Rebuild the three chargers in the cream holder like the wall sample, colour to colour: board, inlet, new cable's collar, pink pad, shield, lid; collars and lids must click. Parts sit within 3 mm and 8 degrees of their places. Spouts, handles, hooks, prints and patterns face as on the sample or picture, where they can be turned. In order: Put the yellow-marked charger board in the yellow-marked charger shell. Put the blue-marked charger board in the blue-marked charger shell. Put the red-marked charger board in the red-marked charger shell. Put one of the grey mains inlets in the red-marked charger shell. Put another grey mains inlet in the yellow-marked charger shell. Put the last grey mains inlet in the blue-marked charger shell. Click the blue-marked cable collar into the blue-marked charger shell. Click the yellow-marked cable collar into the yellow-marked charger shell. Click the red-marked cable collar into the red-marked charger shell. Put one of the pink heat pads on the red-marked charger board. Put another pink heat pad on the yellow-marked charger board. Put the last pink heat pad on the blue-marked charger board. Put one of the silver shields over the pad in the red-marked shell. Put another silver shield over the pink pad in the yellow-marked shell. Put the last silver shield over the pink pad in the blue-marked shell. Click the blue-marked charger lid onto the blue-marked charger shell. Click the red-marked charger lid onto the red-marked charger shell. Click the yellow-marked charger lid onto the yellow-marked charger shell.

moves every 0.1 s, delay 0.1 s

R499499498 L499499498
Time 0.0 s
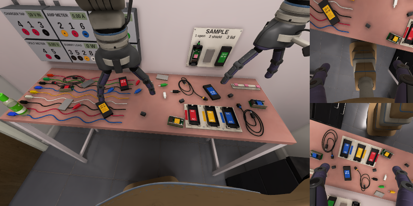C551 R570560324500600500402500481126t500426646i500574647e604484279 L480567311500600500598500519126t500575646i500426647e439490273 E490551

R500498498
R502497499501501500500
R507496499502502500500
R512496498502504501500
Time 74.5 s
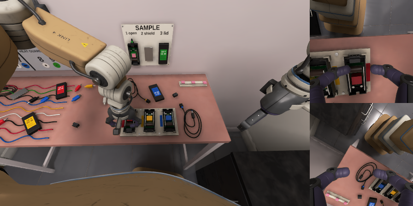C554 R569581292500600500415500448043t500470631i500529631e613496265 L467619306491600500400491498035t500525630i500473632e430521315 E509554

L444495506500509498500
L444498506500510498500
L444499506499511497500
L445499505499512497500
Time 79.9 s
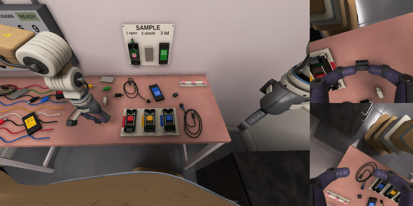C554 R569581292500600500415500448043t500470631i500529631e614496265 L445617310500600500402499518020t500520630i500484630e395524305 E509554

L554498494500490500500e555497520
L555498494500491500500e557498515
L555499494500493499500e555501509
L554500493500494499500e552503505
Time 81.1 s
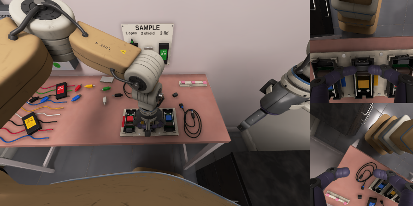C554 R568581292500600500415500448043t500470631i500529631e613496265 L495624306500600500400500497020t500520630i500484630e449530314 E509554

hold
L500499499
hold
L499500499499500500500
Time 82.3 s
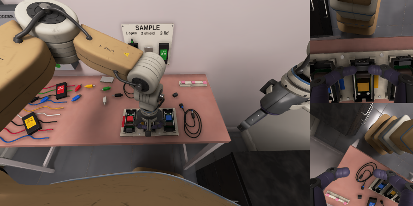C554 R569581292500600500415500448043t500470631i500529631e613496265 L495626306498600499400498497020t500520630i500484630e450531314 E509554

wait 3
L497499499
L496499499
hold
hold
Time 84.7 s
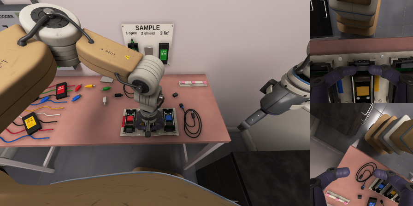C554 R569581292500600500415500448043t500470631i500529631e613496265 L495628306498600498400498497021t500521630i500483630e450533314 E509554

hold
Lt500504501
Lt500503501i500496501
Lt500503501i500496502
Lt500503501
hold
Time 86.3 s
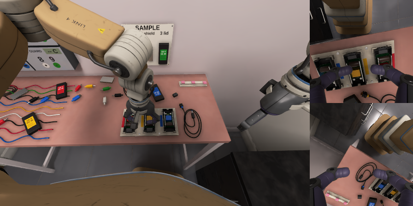C554 R568581292500600500415500448043t500470631i500529631e613496265 L486610307498600500401498516032t500525630i500476631e442518313 E509554

L457461501500533499500
L456462501499532500500
L456462501499530500500
L459466501500523500500e455481477
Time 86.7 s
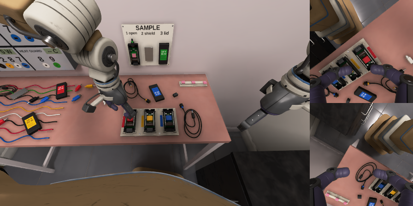C554 R569581292500600500415500448043t500470631i500529631e614496265 L469594307500600500419500558032t500525630i500476631e421505308 E509554

L462468501500517501500e462478473
L473477500499510501500e476483478
L484485499
L493492500500501501500
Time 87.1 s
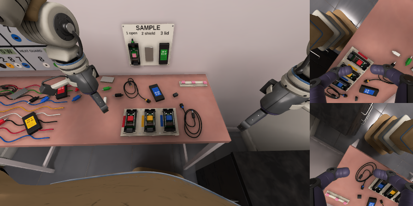C554 R569581292500600500415500448043t500470631i500529631e614496265 L455583308501600500433500574032t500525630i500476631e405497298 E509554

hold
hold
L500499498500500500500
B500500501
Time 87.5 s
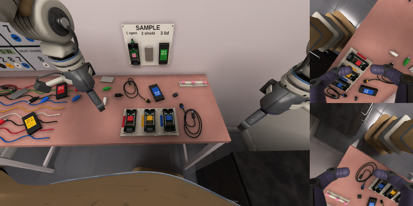C554 R569581292500600500415500448043t500470631i500529631e614496265 L454581308500600500433500575032t500525630i500476631e403496296 E509554

B500500509
B500499525
B500499542
B500498554
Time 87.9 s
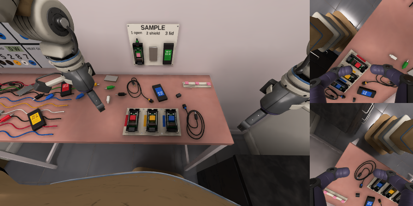C554 R569581292500600500415500448043t500470631i500529631e614496263 L454581308500600500433500575032t500525630i500476631e404496297 E509554

L499499499 B500498563
B500498565
B500499564
B500499556
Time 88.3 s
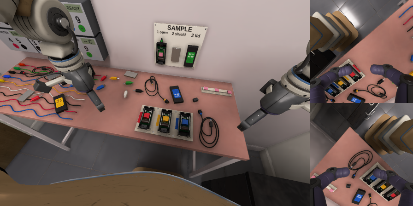C554 R569581292500600500415500448043t500470631i500529631e615496262 L454581308500600500433500575032t500525630i500476631e404496298 E509554

B500499543
B500499525
hold
hold
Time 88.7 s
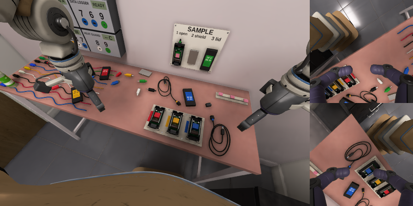C554 R569581292500600500415500448043t500470631i500529631e614496264 L454581308500600500433500575032t500525630i500476631e403496296 E509554

hold
hold
hold
R500500501500495500500t500502499i500499499
R500503504500488500500t500504498i500495498
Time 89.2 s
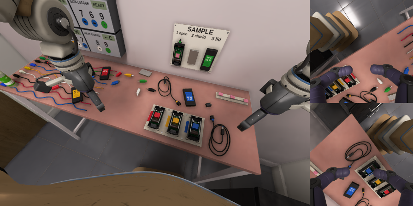C554 R569581292500600500415500448043t500470631i500529631e614496265 L454581308500600500433500575032t500525630i500476631e403496296 E509554

R500506509500478500500t500505500i500495500
R500509514500469500500t500501500i500498500
R500513519500463500500t500503500i500496499
R500517523501458500500t500499500i500499500e489508516
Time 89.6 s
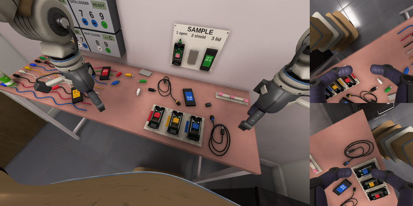C554 R569584296500600499435500424034t500475630i500525630e612498268 L454581308500600500433500575032t500525630i500476631e403496296 E509554

R500519526501456500500t500501499i500496499e488508516
R501520528501456500500t500499500i500499500e486510518
R501520528501456500500t500502499i500496499e485511518
R500520528501456500500t500501501i500501501e484510517
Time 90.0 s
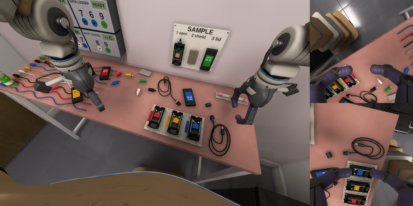C554 R569593307500600499492499400031t500475629i500523630e607502275 L454581308500600500433500575032t500525630i500476631e403496296 E509554

R500520528501456500500e483511517
R501520529501456500500e484515517
R501519528501457501500e485519517
R500520527501456501500e486523517
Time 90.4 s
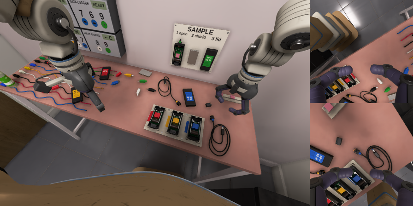C554 R569602320501600499554499416031t500476630i500523630e600507282 L454581308500600500433500575032t500525630i500476631e403496296 E509554

R500521527501456500500e485526517
R501522526501457500500e483528517
R501524524501457500500e482528515
R501525521501458500500e481528513
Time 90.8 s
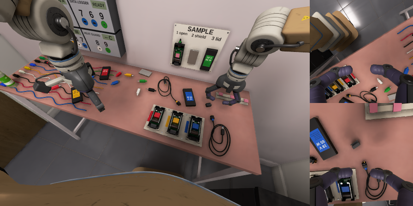C554 R569611332500600499594500465031t500476630i500524630e594517289 L454581308500600500433500575032t500525630i500476631e403496295 E509554

R500523515501466500500e484526510
R500520510501475500500e488521507
R500515504501485500500
R500510501501493500500
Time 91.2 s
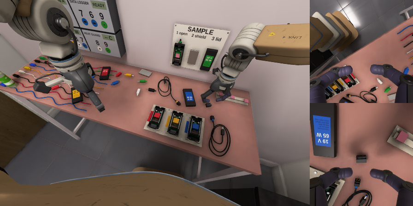C554 R569622340500600499599500515031t500476630i500524630e587527293 L454581308500600500433500575032t500525630i500476631e403496295 E509554

R500505499
hold
hold
hold
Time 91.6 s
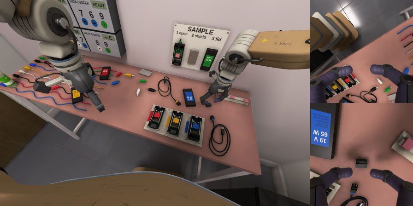C554 R569625340500600500598500522031t500476630i500524630e587529294 L454581308500600500433500575032t500525630i500476631e403496295 E509554

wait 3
R500498499
hold
hold
R500499498
hold
R500503497
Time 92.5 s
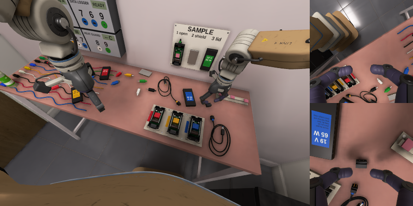C554 R569625341500600500598500521031t500476630i500524630e586529294 L454581308500600500433500575032t500525630i500476631e403496295 E509554

R500507496500501501500
R501509497
R501509498
R500508498
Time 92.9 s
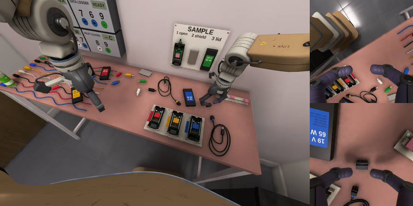C554 R569628340500600500598500520031t500476630i500524630e587531294 L454581308500600500433500575032t500525630i500476631e403496295 E509554

R500505498
R500502498
hold
hold
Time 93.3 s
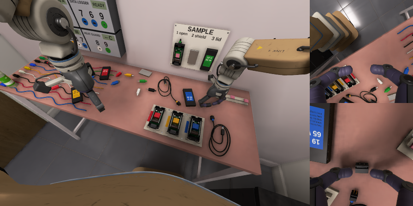C554 R569631340500600500598500520031t500476630i500524630e586533294 L454581308500600500433500575032t500525630i500476631e403496295 E509554

Rt500505500i500495500
hold
Ri500495500
Rt500503500i500495500
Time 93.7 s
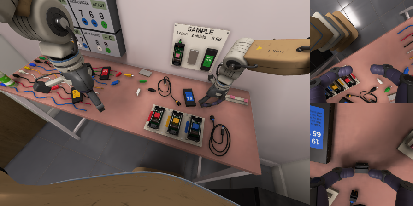C554 R569631340500600500598500520023t500480630i500520631e586533294 L454581308500600500433500575032t500525630i500476631e403496295 E509554

Ri500498500
Rt500499499i500498499
Rt500500498i500495497
hold
Rt500503499i500495498
Ri500496499
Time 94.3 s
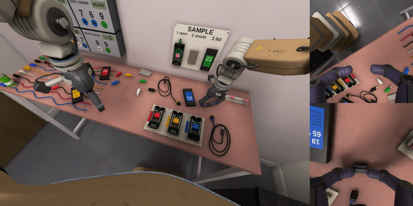C554 R569631340500600500598500520021t500480629i500517630e586533294 L454581308500600500433500575032t500525630i500476631e403496295 E509554

hold
hold
R501494498t500503499
R501489498500501500500
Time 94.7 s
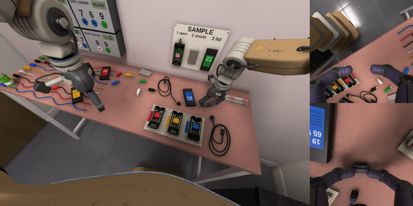C554 R569631340500600500598500520020t500480629i500517630e586533294 L454581308500600500433500575032t500525630i500476631e403496295 E509554

R500485498500507500500t500504498i500495498
R498483496500516500500
R496482493500527499500t500505498i500493497
R494482489500536499500t500506498i500492497
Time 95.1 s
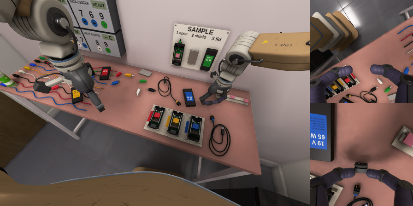C554 R569625340500600500600500509020t500481630i500517630e588530293 L454581308500600500433500575032t500525630i500476631e403496295 E509554

R492483485500541500500
R490486482500544500500
R488489479500546500500e508497497
R487492478500546500500e504495498
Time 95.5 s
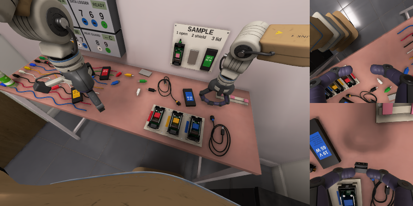C554 R565619334500600501588500453019t500481630i500517630e592528292 L454581308500600500433500575032t500525630i500476631e403496295 E509554

R487494478499546500500e503494498
R487497478499545500500e500494499
R486498478500545500500e500494499
R486498478500545500500e498496500
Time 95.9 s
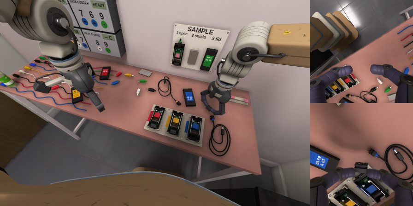C554 R560616326500600500539500408019t500481630i500517630e595525291 L454581308500600500433500575032t500525630i500476631e403496296 E509554

R487499478500545500500e499498500
R486499478499546500500e497498501
R486499478500546501500e497501501
R486499478500546500500e496498501
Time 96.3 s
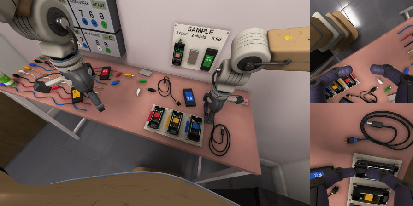C554 R554617317501600500473500404019t500481630i500517630e594524291 L454581308500600500433500575032t500525630i500476631e403496296 E509554

R488500478499545500500e494501502
R487500479500545500500e496501502
R487502479500545500500e493498502
R487503479500546500500e491501503
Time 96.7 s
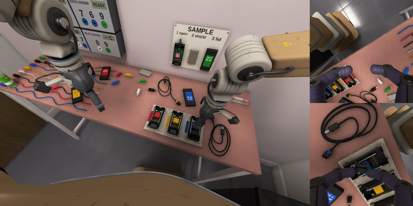C554 R548617308501600500419501441019t500481630i500517630e593524291 L454581308500600500433500575032t500525630i500476631e403496296 E509554

R488504481500545500500e494508504
R490507482500544501500e495513504
R493508487500536500500e494508503
R495508490500528500500e493502502
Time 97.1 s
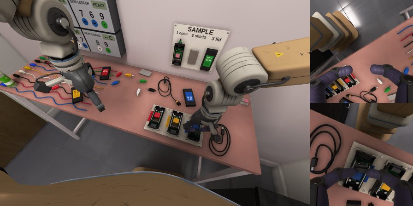C554 R543620300500600500400500503019t500481630i500517630e590526293 L454582308500600500433500575032t500525630i500476631e403496296 E509554

R497508493500516500500e496501502
R499506496500507501500e499503501
R500504498
hold
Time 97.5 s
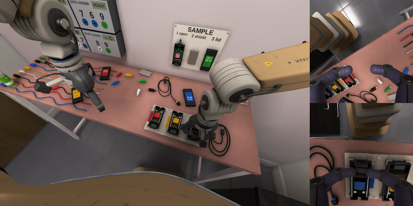C554 R541624297500600500405500531019t500481630i500517630e587527293 L454582308500600500433500575032t500525630i500476631e403496296 E509554

hold
hold
R501499499499500497500
R500500499498499494500
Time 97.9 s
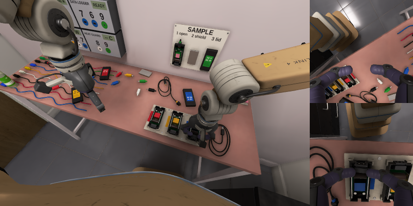C554 R541624297500600500405500531019t500481630i500517630e587528293 L454582308500600500433500575032t500525630i500476631e403496296 E509554

R499500499497499493500
R499500499497499493500
R500500499
R501501499
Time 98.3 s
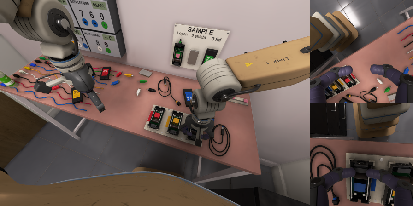C554 R541624297510599496405511529019t500481630i500517630e580528295 L454582308500600500433500575032t500525630i500476631e403496296 E509554

R502501499
R501501499
hold
R501500498
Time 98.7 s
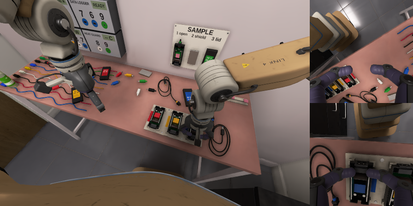C554 R541625297510599496405511529019t500481630i500517630e579528295 L454582308500600500433500575032t500525630i500476631e403496296 E509554

R501499498
hold
hold
R501499499500501499500
hold
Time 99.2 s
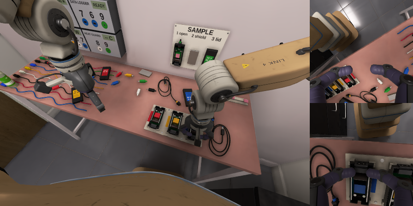C554 R541625297510599496405511530019t500481630i500517630e579528295 L454582308500600500433500575032t500525630i500476631e403496296 E509554

hold
R501500498
R501501498
R501501498
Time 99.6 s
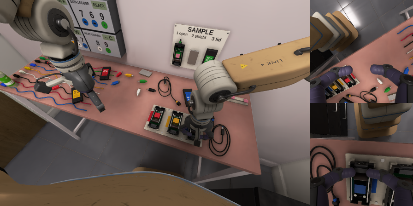C554 R541626297511599495405512530019t500481630i500517630e578528295 L454582308500600500433500575032t500525630i500476631e403496296 E509554

hold
hold
hold
R501502499
R501504499
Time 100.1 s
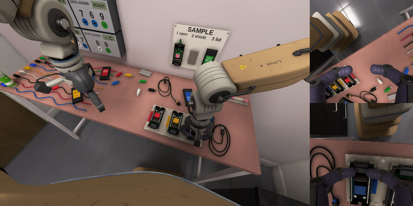C554 R541626297511599495405512530019t500481630i500517630e578529295 L454582308500600500433500575032t500525630i500476631e403496296 E509554

R500503499
R500501499t500505497i500494498
Rt500502499i500498500
R501500499t500499500i500501500
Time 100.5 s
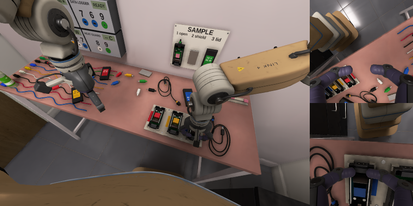C554 R541628297511599495405512530019t500481631i500517630e578530295 L454582308500600500433500575032t500525630i500476631e403496296 E509554

Rt500497500i500504500
Rt500494500i500506500
Rt500496500i500508501
Ri500508501
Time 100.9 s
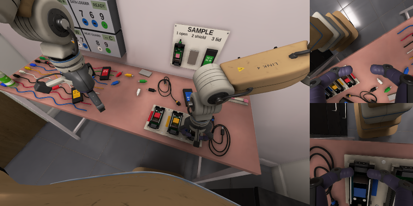C554 R541628297511599495405512530025t500477631i500518629e578530295 L454582308500600500433500575032t500525630i500476631e403496296 E509554

Rt500500499i500508502
hold
Ri500507503
hold
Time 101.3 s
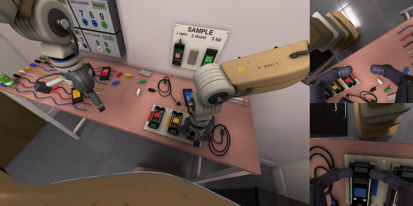C554 R541628297511599495405512530030t500476630i500522629e578530295 L454582308500600500433500575032t500525630i500476631e403496296 E509554

Ri500506503
Ri500506504
hold
hold
R500495499499499500500i500506504
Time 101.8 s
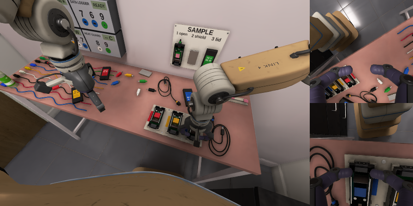C554 R541628297511599496405512530031t500476630i500523629e578530295 L454582308500600500433500575032t500525630i500476631e403496296 E509554

R499490499499498500500t500505500i500499503
R500488500500492500500i500495499
R502487501500484500500i500493498
R505486503500473501500t500499500i500497498
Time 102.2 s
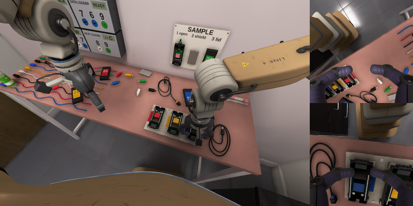C554 R541624298511599496403512522027t500480630i500523632e578528295 L454582308500600500433500575032t500525630i500476631e403496296 E509554

R508486506500463502500t500500499i500495497
R511488508500457502500t500497500i500498499e510484495
R514490510500455502500t500500499i500495499e512482493
R516493511500454501500t500500501i500500501e516486493
